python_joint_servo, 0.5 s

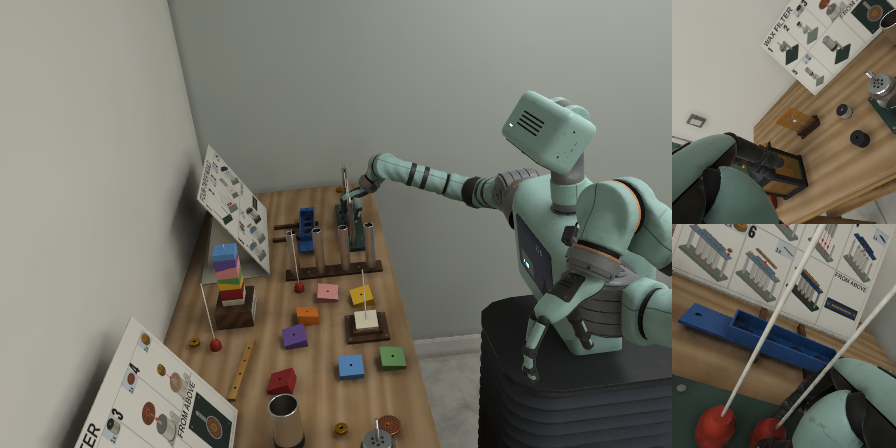R joints 3 63 28 88 91 -81 38, 449 -590 917, 12 25 -96, 91 -40 1, 8, tips 13 25 104, 13 53 105, 6 38 53. L joints 99 137 -41 132 152 -125 85, 246 421 1222, -9 20 -98, -93 -37 1, 81, tips 13 10 103, 18 -89 104, 3 -90 105. Torso joints 221. Base. Camera 530 971 1748, -2 -88 -47, -99 7 -9
right.servo_j([0.059, 1.093, 0.495, 1.529, 1.588, -1.420, 0.656])
right.gripper.move(0.008)
right.move_thumb(0.013, 0.025, 0.104)
right.move_index(0.013, 0.053, 0.105)
right.move_middle(0.006, 0.038, 0.053)
left.servo_j([1.730, 2.389, -0.713, 2.307, 2.653, -2.189, 1.486])
left.gripper.move(0.081)
left.move_thumb(0.013, 0.010, 0.103)
left.move_index(0.018, -0.089, 0.104)
left.move_middle(0.003, -0.090, 0.105)
torso.move(0.221)
base.move(0.000, 0.000, 0.000)

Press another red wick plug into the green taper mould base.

right.servo_j([0.062, 1.077, 0.482, 1.515, 1.573, -1.408, 0.638])
right.gripper.move(0.000)
right.move_thumb(0.015, 0.049, 0.095)
right.move_index(0.018, 0.028, 0.094)
left.servo_j([1.720, 2.383, -0.699, 2.304, 2.658, -2.194, 1.495])
